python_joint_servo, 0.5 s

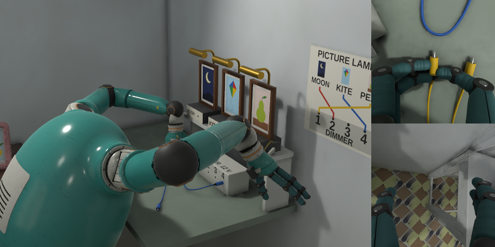R joints 90 131 -51 136 -93 71 -58, 422 -452 193, 47 -31 -83, 6 -92 38, 126, tips 0 -75 146, 12 74 147, -12 74 147. L joints 92 77 -64 111 -83 78 -153, 477 205 2, -5 -20 -98, -88 47 -4, 5, tips 0 12 128, 12 -11 130, -12 -8 129. Torso joints 351. Base. Camera -393 -1298 822, 48 81 -34, 86 -52 0
right.servo_j([1.571, 2.284, -0.882, 2.365, -1.631, 1.242, -1.004])
right.gripper.move(0.126)
right.move_thumb(0.000, -0.075, 0.146)
right.move_index(0.012, 0.074, 0.147)
right.move_middle(-0.012, 0.074, 0.147)
left.servo_j([1.610, 1.339, -1.111, 1.945, -1.455, 1.353, -2.665])
left.gripper.move(0.005)
left.move_thumb(0.000, 0.012, 0.128)
left.move_index(0.012, -0.011, 0.130)
left.move_middle(-0.012, -0.008, 0.129)
torso.move(0.351)
base.move(0.000, 0.000, 0.000)

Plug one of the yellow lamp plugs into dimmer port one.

left.servo_j([1.674, 1.440, -1.051, 2.161, -1.409, 1.414, -2.394])
left.gripper.move(0.000)
left.move_thumb(0.000, 0.002, 0.123)
left.move_index(0.012, -0.002, 0.126)
left.move_middle(-0.012, 0.000, 0.126)
